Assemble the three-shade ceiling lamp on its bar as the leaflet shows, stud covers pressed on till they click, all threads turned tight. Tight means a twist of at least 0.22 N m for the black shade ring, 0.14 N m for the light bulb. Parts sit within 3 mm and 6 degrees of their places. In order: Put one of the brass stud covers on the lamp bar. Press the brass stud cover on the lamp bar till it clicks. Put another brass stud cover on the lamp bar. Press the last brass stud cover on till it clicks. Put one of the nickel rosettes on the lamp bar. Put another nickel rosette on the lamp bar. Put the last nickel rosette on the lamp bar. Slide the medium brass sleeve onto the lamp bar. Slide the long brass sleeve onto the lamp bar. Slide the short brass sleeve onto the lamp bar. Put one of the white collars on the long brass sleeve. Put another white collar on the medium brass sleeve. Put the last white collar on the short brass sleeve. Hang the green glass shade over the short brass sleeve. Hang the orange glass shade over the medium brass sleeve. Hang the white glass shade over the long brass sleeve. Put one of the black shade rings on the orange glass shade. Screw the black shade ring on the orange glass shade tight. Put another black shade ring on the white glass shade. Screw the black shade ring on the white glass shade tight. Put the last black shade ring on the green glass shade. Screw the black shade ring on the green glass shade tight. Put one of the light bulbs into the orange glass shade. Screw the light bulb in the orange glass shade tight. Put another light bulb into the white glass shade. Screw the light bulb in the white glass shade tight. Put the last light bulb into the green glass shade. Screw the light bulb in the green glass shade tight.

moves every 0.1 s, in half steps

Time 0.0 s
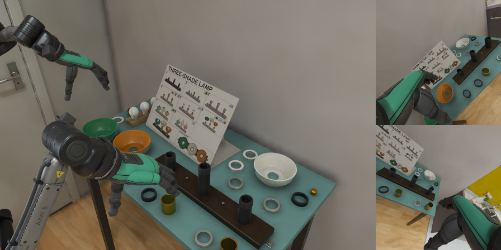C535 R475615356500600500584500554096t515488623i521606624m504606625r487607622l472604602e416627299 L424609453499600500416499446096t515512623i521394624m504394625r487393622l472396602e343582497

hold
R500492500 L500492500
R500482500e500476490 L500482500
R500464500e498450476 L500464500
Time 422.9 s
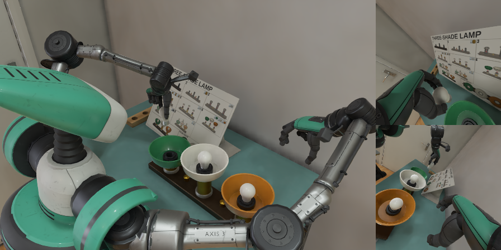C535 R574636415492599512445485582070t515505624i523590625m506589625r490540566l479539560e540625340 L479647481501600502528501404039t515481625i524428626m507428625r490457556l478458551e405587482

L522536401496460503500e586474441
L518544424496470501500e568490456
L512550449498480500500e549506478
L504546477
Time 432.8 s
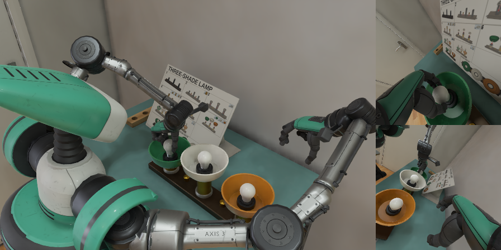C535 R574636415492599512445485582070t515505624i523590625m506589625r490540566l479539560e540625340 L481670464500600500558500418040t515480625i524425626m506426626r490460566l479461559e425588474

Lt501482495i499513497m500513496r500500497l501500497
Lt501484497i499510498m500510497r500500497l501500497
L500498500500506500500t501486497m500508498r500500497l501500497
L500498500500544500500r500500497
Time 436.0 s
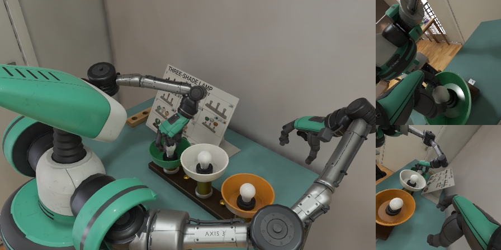C535 R574636415492599512445485582070t515505624i523590625m506589625r490540566l479539560e540624340 L482670464500600499591500542036t516479624i524427626m506428625r490457556l478458551e427617489

Lt500483496i499510498m500509497
Lt500485497i499509499m500508498
Lt500490498i499506499m500505498
L498494500t500498500i500502500m500501500
Lt500501500i500500499m500499500
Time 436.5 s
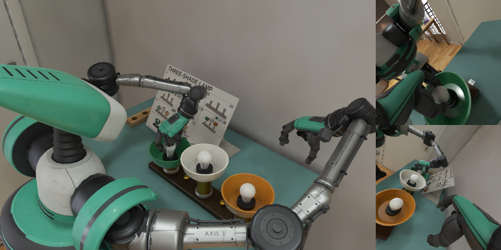C535 R574636415492599512445485582070t515505624i523590625m506589625r490540566l479539560e540624340 L482670465500600500590500543038t516480624i524427626m506428626r490457556l478458551e427617489

L500494500t500501500i500499500m500499500
L500496500500484500500t500501500i500498500m500498500
L500498500500444500500t500502500i500498500
L498500500500406500500t500506499i499494499m500493499r500501502l500501501e446498527
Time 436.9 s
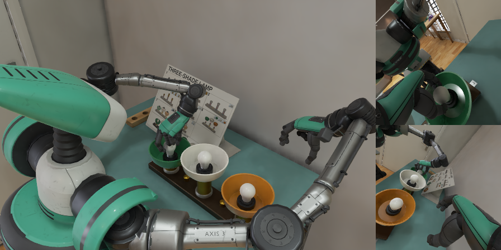C535 R574636415492599512445485582070t515505624i523590625m506589625r490540566l479539560e540624340 L482670464500600500587500550042t515482625i524424626m506425626r490457556l478458551e425617491

L496500503500388500500t500509499i499491499m500490499r500503504l501503503
L498500502500384498500t500507500i500493500r500501505l500501504e408494533
L498498500500382498500m501496500r500501503l500501503
Re500496500 L498498498500382498500r500500502l501501506e394492522
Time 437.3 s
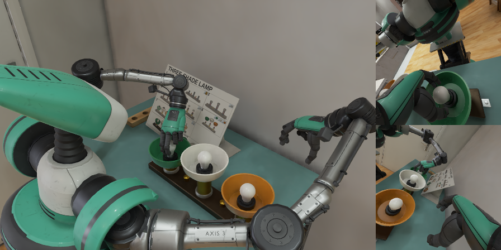C535 R574635415492599512445485582070t515505624i523590625m506589625r490540566l479539560e540625340 L482670465500600501518499598060t515490624i524416625m506416625r490459560l478460554e409616497

L498500498498384498500r500500502
L498500500497384496500r500500502e395480503
L498502500500382498500r500500502
L498498500500386498500r500500502
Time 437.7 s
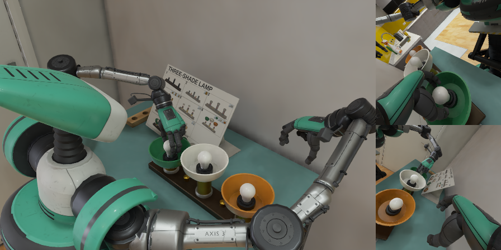C535 R574636415491599512445485582070t515505624i523590625m506589625r490540566l479539560e540625340 L482670465499600501440499580060t515491624i524416625m507416625r490459563l479461559e389612498

L500498498499396496500r500500502e440454478
L500498498499406496500r500500502
L500498498500412498500
L500500498500418498500r500501501
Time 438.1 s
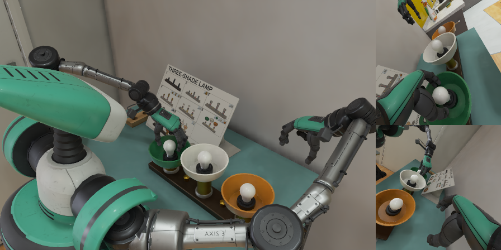C535 R574635415491599512445485582070t515505624i523590625m506589625r490540566l479539560e540625340 L482670465499600500403500525060t515491624i524416625m507416625r490459565l479461559e380602493

L500500498502422500500e509460480
L500500498502418500500e522492498
L500500500502408500500e540508512
L500500502502398498500
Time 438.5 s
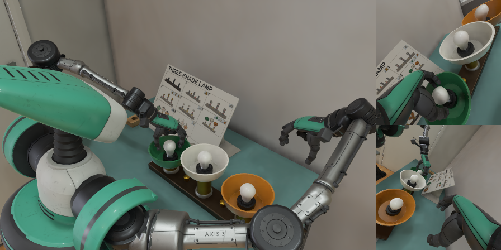C535 R574636415492599512445485582070t515505624i523590625m506589625r490540566l479539560e540625340 L481670465499600500406499467060t515491624i524416625m507416625r490460566l479461559e384598492

L502498500500390498500
L502498498500386500500e609448458
L500500498500384500500
L500500500502384502500e613468447
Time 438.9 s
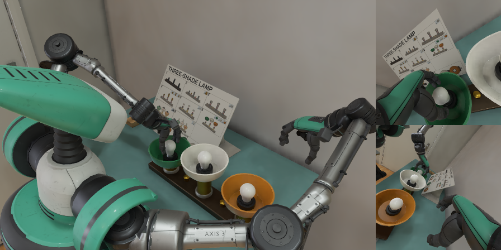C535 R574636415492599512445485582070t515505624i523590625m506589625r490540566l479539560e540625340 L482670465501600499456499410060t515491624i524416625m507416625r490460566l479461559e403590485

L498500500500384502500
L498500498500384502500e594496454
L498502498498384502500
L500500498500400502500
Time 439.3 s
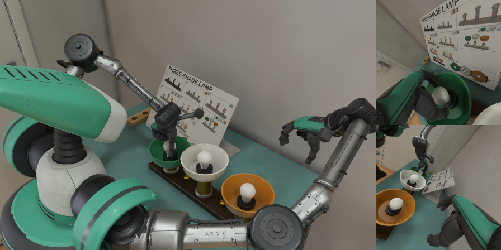C535 R574636415492599512445485582070t515505624i523590625m506589625r490540566l479539560e540625340 L482670465501600500535499406060t515491624i524416625m507416625r490460566l479461559e421588477

L498500498498442502500
hold
hold
L498500498500500502500
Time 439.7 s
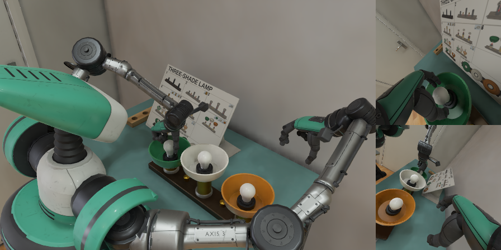C535 R574636415492599512445485582070t515505624i523590625m506589625r490540566l479539560e540625340 L482670465500600500558500419060t515491624i524416625m507416625r490460566l479461559e425590476

hold
hold
Lt500495500i500504500m500504500
Li500505500m500505500
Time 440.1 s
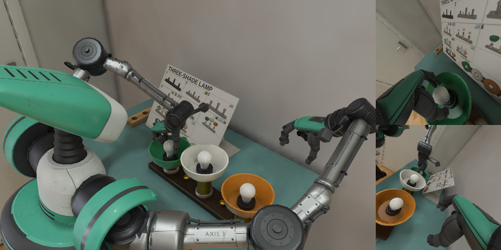C535 R574636415491599512445485582070t515505624i523590625m506589625r490540566l479539560e540625340 L482670465500600500558500419059t515490624i524416625m507416625r490460566l479461559e425590475

Lt500495500i500505500m500505500
Lt500496500i500505500m500505500
Lt500496500i500505500m500505500
Lt500496500i500505500m500505500
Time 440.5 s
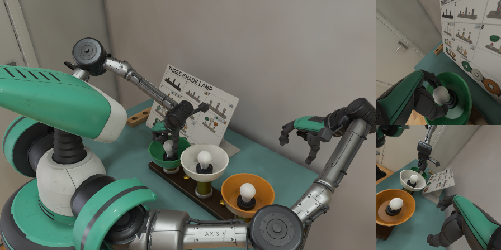C535 R574636415492599512445485582070t515505624i523590625m506589625r490540566l479539560e540625340 L481670465500600500558500419046t515484624i524423625m507423625r490460566l479461559e425590475

Lt500496500i500505500m500505500
Lt499496500i500505500m500505500
L500500500t500499500i499501500m500501500
Lt500490498i499505499m500504498r500500499l500500499
Lt501481496i499509498m499508497r500500497l500500497
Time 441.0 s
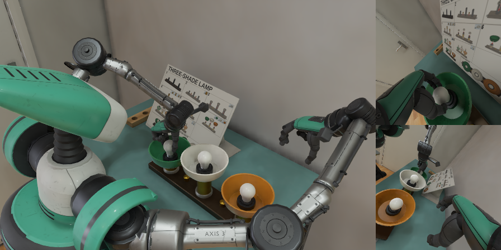C535 R574636415492599512445485582070t515505624i523590625m506589625r490540566l479539560e540625340 L481670465500600500558500419039t515481624i524427625m507427625r490460565l479461559e425590475

Lt502477494i499511497m499510496l501500497
L500498500500518500500t502478495r500500497
L500498500500558500500t502477495i499512498m500512497r500500497l501499497e469484507
L500498502500596498500
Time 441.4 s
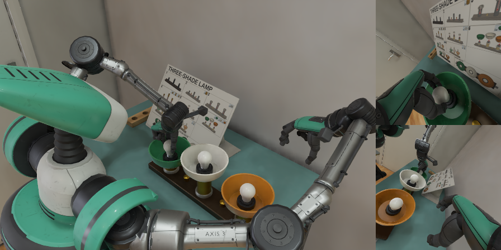C535 R574636415491599512445485582070t515505624i523590625m506589625r490540566l479539560e540625340 L482670465499600500536500407038t515480624i524427625m506428625r490460561l479461555e423589476

L500498500500614498500r500500497l500500498
L500498500500616500500m500511497r500499497l500500498e414500541
L502500500502616500500
L502500500502616500500e394526546
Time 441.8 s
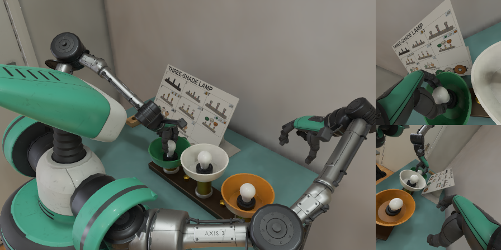C535 R574635415491599512445485582070t515505624i523590625m506589625r490540566l479539560e540624340 L482670465500600500456500410037t514480624i524428626m506428625r490459558l479460553e406589484

L500500500500616500500r499499498l500499499
L500500500500612500500e393552540
L500500500500608500500
L502500500500602500500t503477494r500499499l500499499
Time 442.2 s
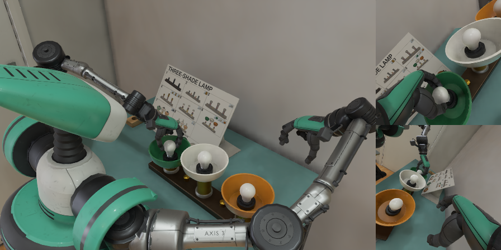C535 R574635415492599512445485582070t515505624i523590625m506589625r490540566l479539560e540624340 L482670465499600500406499467037t515480624i524428626m506428625r490459557l479459552e386599492

L500500500500596500500
L502500498500592500500e471562523
L502500498500592500500e490578528
L500502500500596500500
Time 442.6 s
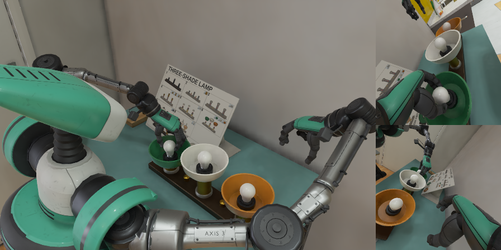C535 R574635415492599512445485582070t515505624i523590625m506589625r490540566l479539560e540624340 L482670465499600500405499531037t515481624i524428626m506428625r490458556l478459551e379612497

L500502500500598500500
L500502498500606500500
L500502498500612502500
L500502500500618502500
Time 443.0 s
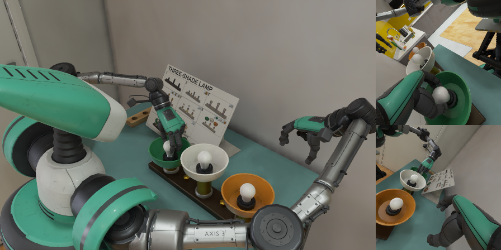C535 R574636415492599512445485582070t515505624i523590625m506589625r490540566l479539560e540624339 L482670465500600500450500587037t516480624i524428626m506428625r490458556l478459551e389621501

L500502500500618502500e603516497
L500502500500618502500
L500502500500618502500e606500478
L500500500502618502500
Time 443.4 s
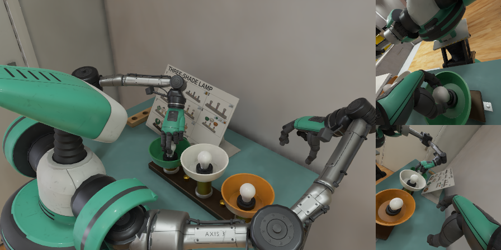C535 R574635415492599512445485582070t515505624i523590625m506589625r490540566l479539560e540625340 L482671465500600499530501595037t516480624i524428626m506428625r490458556l478459551e409624499

L500500500502616502500e594496466
L502502500502616502500t500477494i498512497r500499499e585484462
L502500500504610501500e568450456
L502500500504572501500
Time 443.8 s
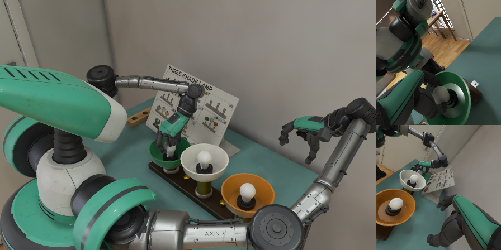C535 R574635415492599512445486582070t515505624i523590625m506589625r490540566l479539560e540625340 L482671465500600499588500548037t517480624i524427625m506428625r490457556l478459551e425620491

L502500502504530501500
hold
hold
L502498502504500499500t499483497i499510498m500508498e499486496
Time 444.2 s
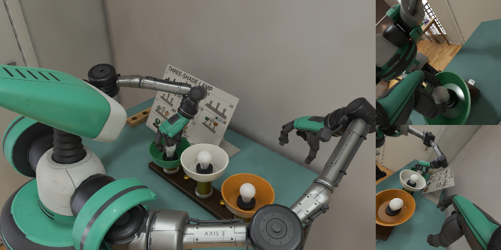C535 R574636415492599512445485582070t515505624i523590625m506589625r490540566l479539560e540625340 L482671465499600499590501543037t516480624i524427625m506428625r490457556l478459551e427618490

Lt500494499i500503499m500503499e501480494
Lt500501500i500499500m500499500
Re500500500 L500498500502490500500t500501500e495482497
L500498500502452500500t500502500i499499500m500499500
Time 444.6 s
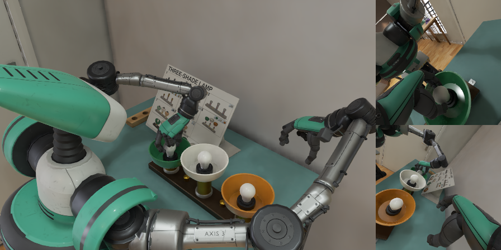C535 R574636415492599512445485582070t515505624i523590625m506589625r490540566l479539560e540624340 L482671464500600500588500547041t517481624i524425626m506426626r490457556l478459551e427615489

L500498502502412500500t500502500i500498500m500498500
L498500502502390500500t500505500i500495500m500494500r500501501l500501501
L496500503500384498500t499509500i500490500m500491500r500501502l501502503e415500536
L496500501500382498500i499493500r500501505l501502505
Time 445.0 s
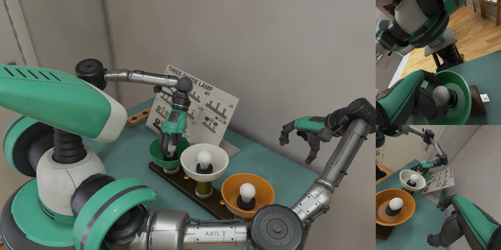C535 R574636415491599512445485582070t515505624i523590625m506589625r490540566l479539560e540625340 L483671465500600501541500591052t516486624i524419626m506420626r490458557l478460552e415616495

L498498500500382498500r500501504e394490524
L498498500500384500500t499501500r500501507
L498498500500384498500i500501500l500500502e393480506
L498500500500384498500r500501504
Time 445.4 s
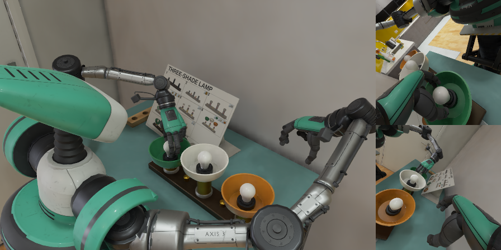C535 R574636415491599512445485582070t515505624i523590625m506589625r490540566l479539560e540625340 L482671465499600500453499588059t515490624i523416626m506416626r490460565l479461557e395613499

L498500498500384498500r500500502l500500502e414456484
L498500498500394498500
L500496498501406496500l500500502
L500498498502416498500e481422459
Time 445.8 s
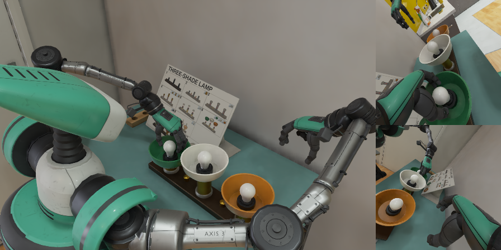C535 R574636415491599512445485582070t515505624i523590625m506589625r490540566l479539560e540625340 L482671465500600500407500536059t515490624i523416626m506416626r490460566l478461559e382604495

L500498498500422498500
L498500498500426500500e507432458
L498500498502426500500e515468479
L498500500502418500500e526496500
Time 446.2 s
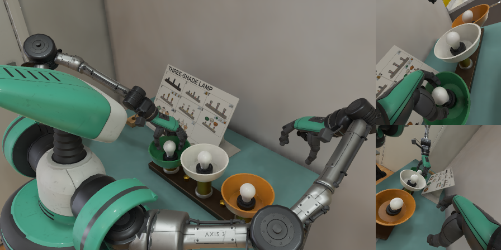C535 R574636415491599512445485582070t515505624i523590625m506589625r490540566l479539560e540625340 L482671464499600499401499484059t515490624i523416626m506416626r490460566l478461559e382591487

L500498502502410498500e542512511
L500498502502402498500e566508507
L502500500500392500500
L502498498500386500500
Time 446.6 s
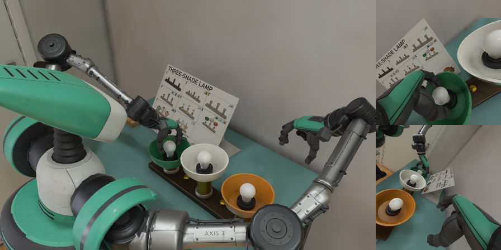C535 R574635415492599512445486582070t515505624i523590625m506589625r490540566l479539560e540625340 L482671465501600499436499423059t515490624i524416626m506416626r490460566l478461559e394591488

L501498496500384500500e613464449
L500500498502384502500
L498500498500384502500e601490451
L498500498500384502500
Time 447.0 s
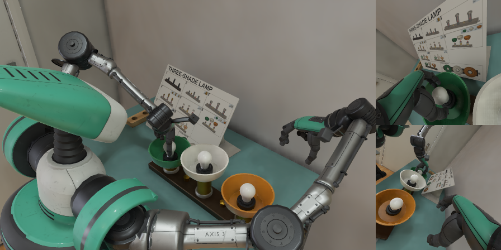C535 R574635415492599512445485582070t515505624i523590625m506589625r490540566l479539560e540625340 L482671465501600500512500401059t515490624i524416626m506416626r490460566l478461559e415586478

L498500498498384502500e575512465
L498502498498412502500
L498500498500456502500
L498498498500488502500
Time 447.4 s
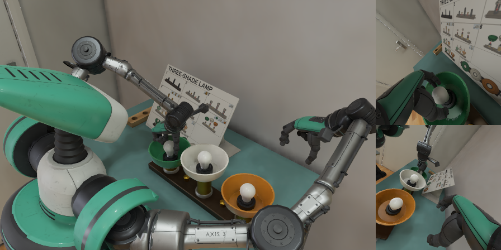C535 R574636415491599512445485582070t515505624i523590625m506589625r490540566l479539560e540625340 L482671465501600501558500418059t515490624i523416626m506416626r490460566l478461559e425588473

hold
Lt500499500m500501500
Lt500495500i500504500m500505500
hold
